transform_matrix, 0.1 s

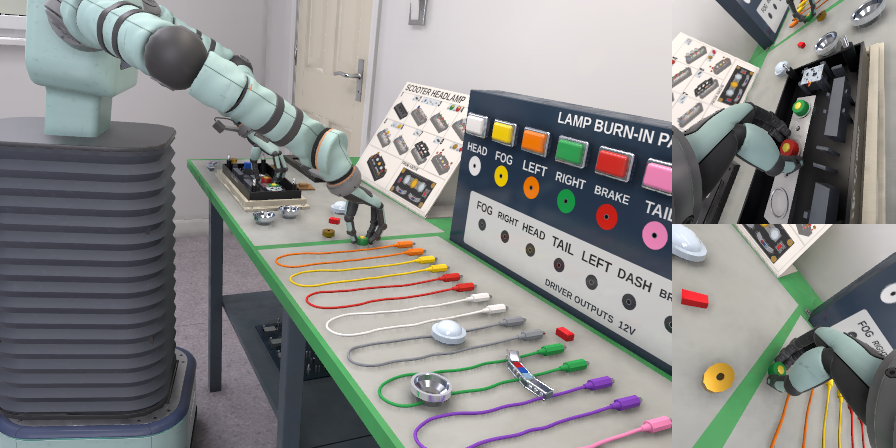R 583 -351 13, 0 0 -100, 96 27 0, 17, tips 13 24 104, 18 54 105, 3 54 105. L 405 3 33, 0 0 -100, -91 42 0, 33, tips 12 -17 104, 18 -61 105, 3 -63 105. Base. Camera 370 -1379 381, 15 94 -31, 99 -13 7
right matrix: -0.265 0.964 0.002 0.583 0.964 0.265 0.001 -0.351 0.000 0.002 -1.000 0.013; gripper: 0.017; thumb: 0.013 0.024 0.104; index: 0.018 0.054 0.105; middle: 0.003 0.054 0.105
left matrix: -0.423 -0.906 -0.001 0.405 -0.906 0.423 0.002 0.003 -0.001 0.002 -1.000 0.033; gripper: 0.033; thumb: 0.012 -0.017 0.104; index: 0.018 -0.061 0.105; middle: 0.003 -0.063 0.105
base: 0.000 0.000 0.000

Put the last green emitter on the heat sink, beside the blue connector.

right matrix: -0.267 0.964 0.003 0.583 0.964 0.267 0.003 -0.351 0.002 0.003 -1.000 0.016; gripper: 0.002; thumb: 0.014 0.041 0.099; index: 0.018 0.043 0.101; middle: 0.003 0.046 0.103
left matrix: -0.424 -0.906 -0.001 0.405 -0.906 0.424 0.001 0.002 -0.001 0.002 -1.000 0.038; thumb: 0.013 -0.016 0.104; index: 0.018 -0.062 0.105
